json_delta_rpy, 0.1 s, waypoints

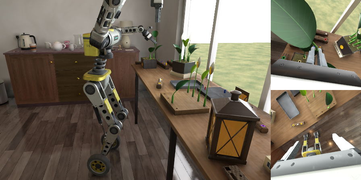R 429 -184 1303, 0 0 -100, 0 -100 0, 110. L 362 619 1077, 70 27 -66, 36 -93 0, 11. Base. Camera 509 -1439 1315, -16 92 -35, 98 17 1

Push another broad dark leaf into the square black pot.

{"right": {"position": {"x": 0.4, "y": -0.1, "z": -0.2}}, "left": {"position": {"x": -36.1, "y": 41.5, "z": -39.2}, "rotation": {"roll": 0.0, "pitch": 0.5, "yaw": 6.8}, "grip": 0.00}}
